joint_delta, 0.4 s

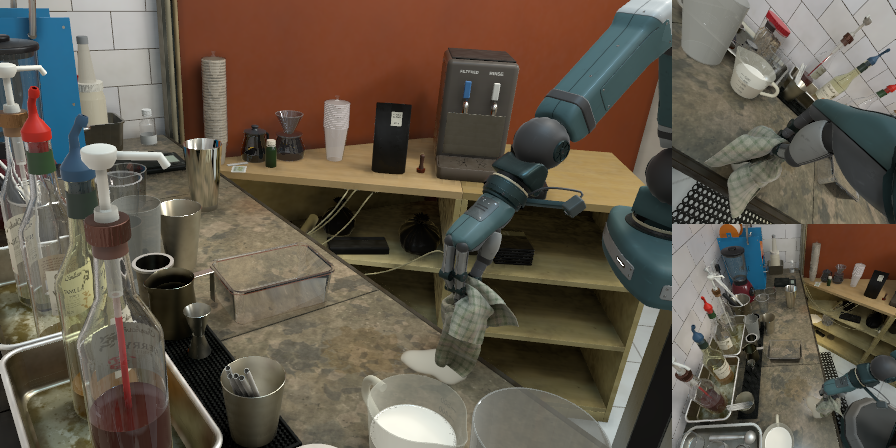R joints -43 18 114 8 1, 433 386 1022, 6 4 -100, 74 67 7, 0, tips 21 41 124, 22 56 127, 7 48 124. Torso joints 622. Camera 501 1145 1445, 14 -90 -41, -98 -18 5

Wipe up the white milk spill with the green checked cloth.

R484572548379502500t500538478i497467483m497490494
